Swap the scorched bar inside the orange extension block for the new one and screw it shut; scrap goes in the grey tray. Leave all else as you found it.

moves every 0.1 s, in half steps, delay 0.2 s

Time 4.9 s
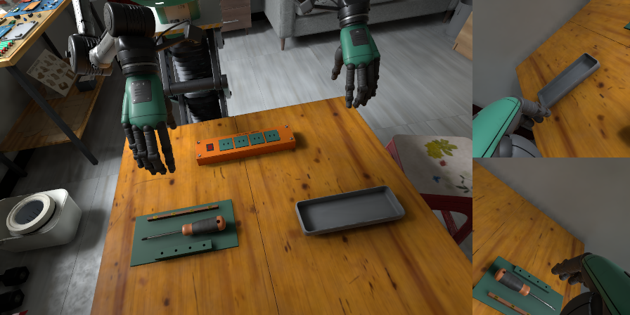C551 R459588330499600500512500401096t515488623i521606624m504606625r487607622l472604602e394574401 L557597378500600499488501599096t515512623i521394624m504394625r487393622l472396602e548574483

hold
B497497502
B491488507
B484479512
B481475514
B484479512
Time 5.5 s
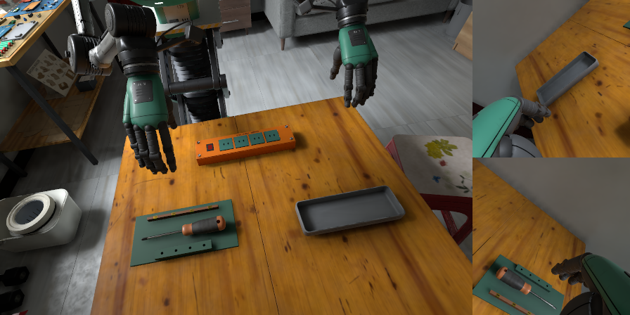C551 R457588333499600500514500401096t515488623i521606624m504606625r487607622l472604602e390574403 L554597384500600499486500599096t515512623i521394624m504394625r487393622l472396602e544574487

B491488507
hold
hold
hold
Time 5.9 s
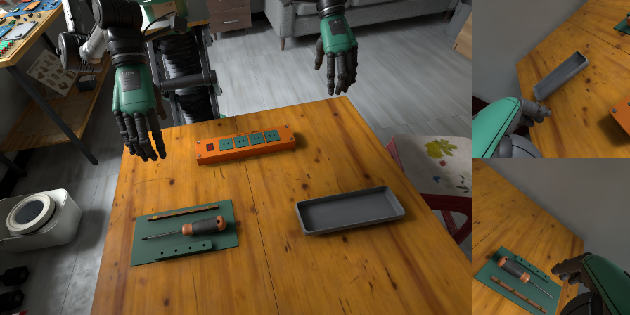C551 R454588337499600500516500401096t515488623i521606624m504606625r487607622l472604602e386574406 L550597389500600499484501599096t515512623i521394624m504394625r487393622l472396602e537574493

hold
L495494504
hold
hold
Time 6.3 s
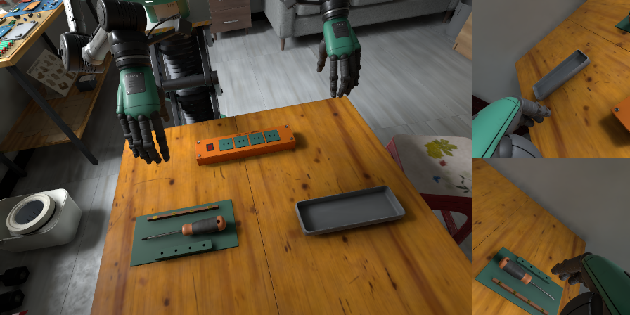C551 R454588337499600500516500401096t515488623i521606624m504606625r487607622l472604602e386574406 L550597389500600499484501599096t515512623i521394624m504394625r487393622l472396602e537574493

hold
hold
hold
E494496
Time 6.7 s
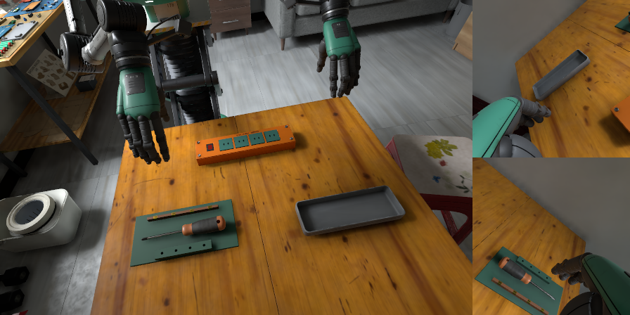C551 R454588337499600500516500401096t515488623i521606624m504606625r487607622l472604602e386574406 L550597389500600499484501599096t515512623i521394624m504394625r487393622l472396602e537574493

E475483
E452469
E440461
E450467
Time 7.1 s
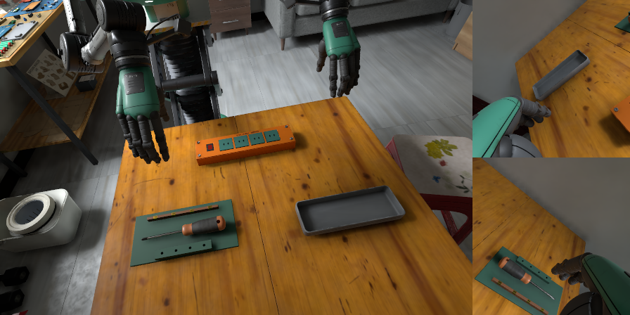C551 R454588337499600500516500401096t515488623i521606624m504606625r487607622l472604602e386574406 L550597389500600499484501599096t515512623i521394624m504394625r487393622l472396602e537574493

hold
hold
hold
hold
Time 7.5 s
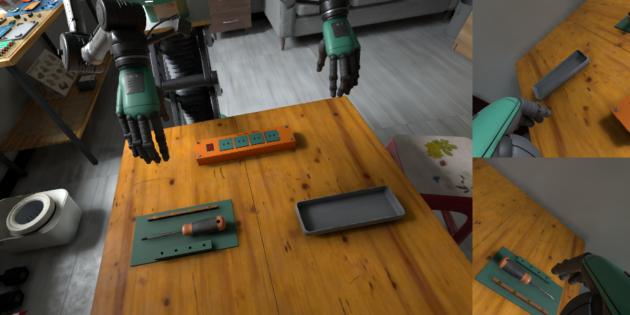C551 R454588337499600500516500401096t515488623i521606624m504606625r487607622l472604602e386574406 L550597389500600499484501599096t515512623i521394624m504394625r487393622l472396602e537574493

hold
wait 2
R500508500e513516510 L500506500
R500522500e530540521 L500520500e498520499
R502530501e541556527 L500528500e497530497
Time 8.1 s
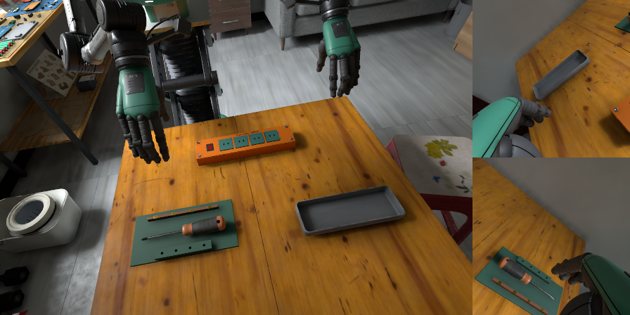C551 R454589337499600500516500401096t515488623i521606624m504606625r487607622l472604602e387575407 L550598389500600499484501599096t515512623i521394624m504394625r487393622l472396602e537574493

R500522500e541548527 L500520500e499528497
R500504500e534526522
Re520506514
L499496502
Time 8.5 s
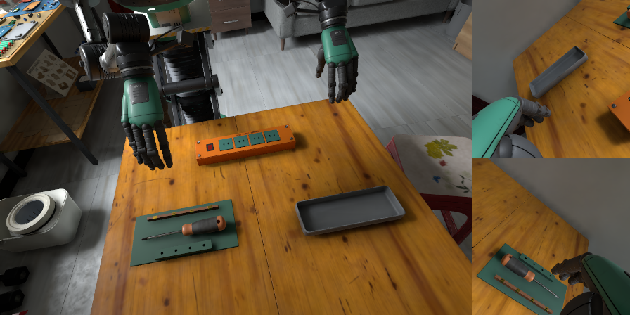C551 R454592337500600500516500401096t515488623i521606624m504606625r487607622l472604602e394584412 L550601389500600499484501599096t515512623i521394624m504394625r487393622l472396602e537579493

hold
hold
hold
Li501500500r500505501
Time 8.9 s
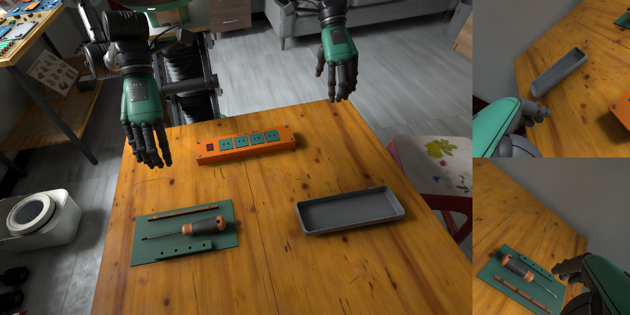C551 R454592337499600500516500401096t515488623i521606624m504606625r487607622l472604602e395583413 L550601389500600499484501599096t515512623i521394624m504394625r487393622l472396602e537579493

Lm501500500r500528499l501515506
Li502500500m502500500r501559478l505546502
Lr502557452l507562477
Lr503531449l505544453
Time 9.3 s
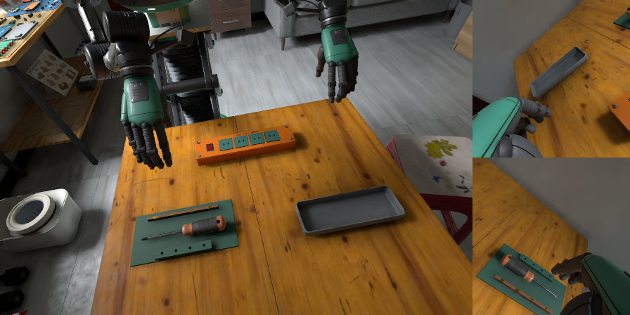C551 R454592337499600500516500401096t515488623i521606624m504606625r487607622l472604602e395583413 L550601389500600499484501599096t515512623i522395624m505394625r487429618l474417609e537579493

Ll502515461
Ll500500480
hold
Lr500500499l501500497
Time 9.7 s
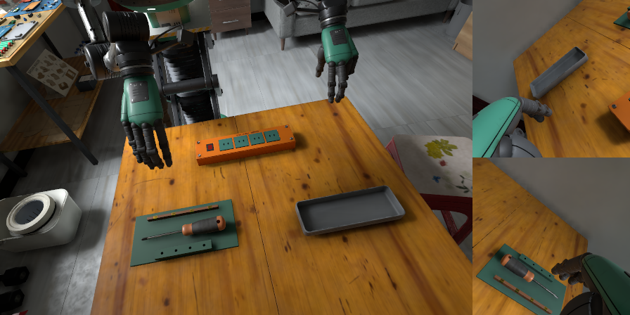C551 R454592337499600500516500401096t515488623i521606624m504606625r487607622l472604602e395583412 L550601389500600499484501599096t515512623i523394624m506394625r490460567l478461563e537579493

Ri501500500r500495501
Rm501500500r500472499l501485506
Ri502500500m502500500r501440477l505454502
Rr502443452l507438477
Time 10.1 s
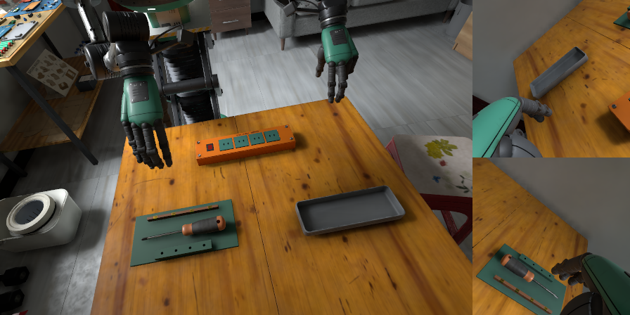C551 R454592337499600500516500401096t515488623i522605624m504606625r487596623l472600604e395583413 L550601389500600499484501599096t515512623i523394624m506394625r490460566l479461560e537579493

Rr506470449l506456454
Rr502494471l504484459
Rr500500489
Rl501500495
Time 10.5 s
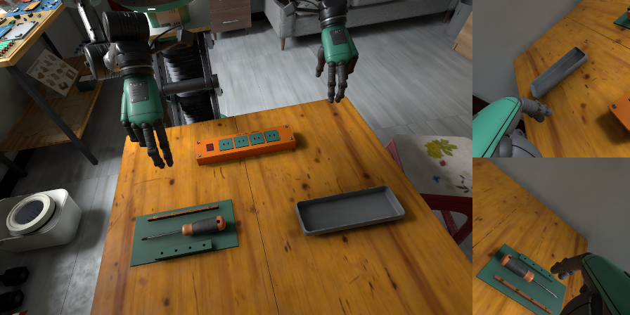C551 R454592337499600500516500401096t515488623i523606624m506606625r491540568l478538563e395583413 L550601389500600499484501599096t515512623i523394624m506394625r490460566l479461560e537579493

R499504504501498496500t500504501i500494501m500496500l501501498 L495500496t500496501i500507501m500504500
R494516515504496484500t500505501m500495500e470518510 L481504482499500502500t500490501i500513501m500510500
R490528524506494474500t500504501m500495500e450528519 L465506463500500506500t500489501i501514500m500512500
R487536527508494469500t500505501i500498500m500499500e438530525 L449510445499500508500t500487500i501511500m500512500
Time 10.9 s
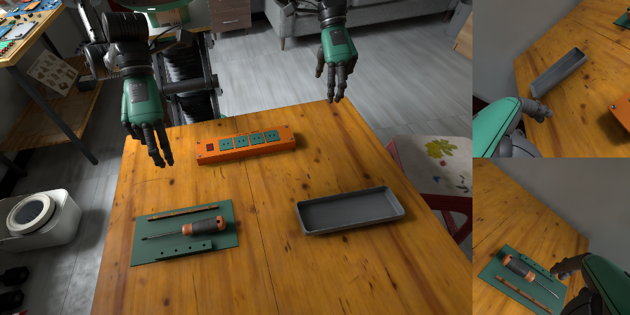C551 R454593338503600501517501401095t515491624i523600625m506603625r490540566l479539560e393585413 L549602387500600499484501599092t515507624i523403626m506399625r490460566l479461560e537579492

R488536530510492465500t500511502i500495501m500496500r500501498l500500498e439528530 L438510434498500510500t500488500i500512500m500512500
R488536530511492466500t500501500i501500500m500498500r499500500l500499500e435526532 L432514428498500510500t500488500i500512500m500512500
R489536532511492466500r500500501e435522534 L427514424497500512500t500489500i500505500m501512500
R490536530510492465500r500500501l500500501e435516534 L425514423497500512500t500496500i500504500m501505500
